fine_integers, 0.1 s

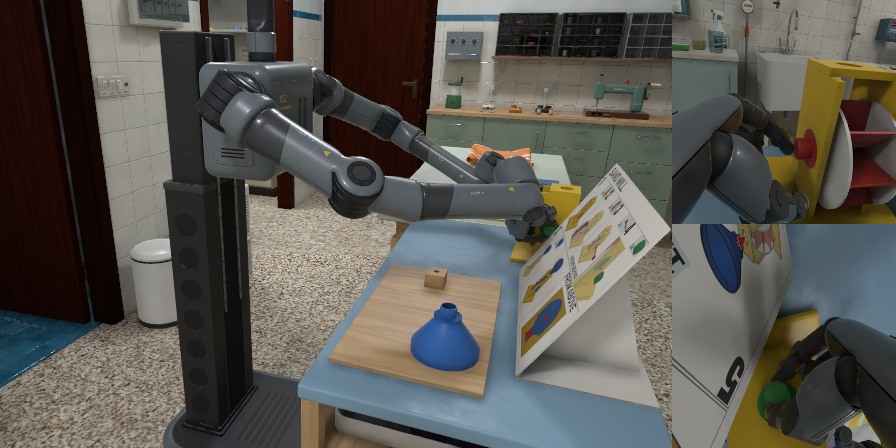R 712 103 87, 69 68 -25, -50 20 -85, 6, tips 17 31 123, 25 62 124, 6 45 64, -14 43 57. L 708 224 77, 19 -73 -66, -97 -2 -25, 24, tips 17 -18 123, 26 -74 125, 6 -44 75, -13 -40 66. Base. Camera 573 -1086 469, -28 90 -33, 95 30 2
71245,10300,8733,-14521,11065,-1999,616,1671,3078,12267,2486,6175,12403,560,4513,6374,-1357,4309,5682,70757,22401,7692,17315,-18814,10152,2409,1711,-1824,12321,2600,-7406,12480,560,-4362,7490,-1311,-4018,6629,0,0,0

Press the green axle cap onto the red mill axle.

71165,10573,8707,-14580,11015,-1931,0,2006,5401,11425,2292,3950,11425,560,4520,6374,-1359,4305,5690,70662,22131,7669,17064,-18953,10097,2420,1700,-1819,12317,2620,-7367,12492,560,-4363,7501,-1321,-4048,6573,2,0,0
